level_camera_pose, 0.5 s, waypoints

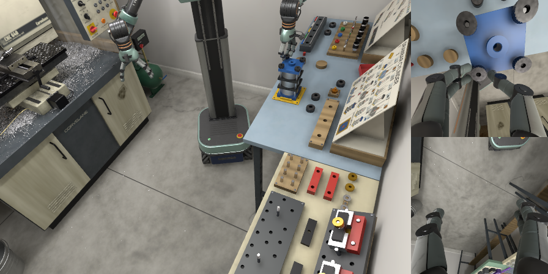R -456 768 1131, 2 99 -12, 100 -2 1, 126, tips 0 -75 146, 12 74 147, -12 74 147. L 281 818 1223, 0 100 0, -70 0 -72, 28, tips 0 23 146, 12 -22 146, -12 -23 147. Base. Camera 1866, -11 74 66, 99 15 0
R386692533502599488600498501126t500500500i500500500m500500500 L570705556500600500430500428028t500500500i500500500m500500500 B500500500

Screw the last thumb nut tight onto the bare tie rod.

L570704556500600500434500425008t500495500i500505500m500506500
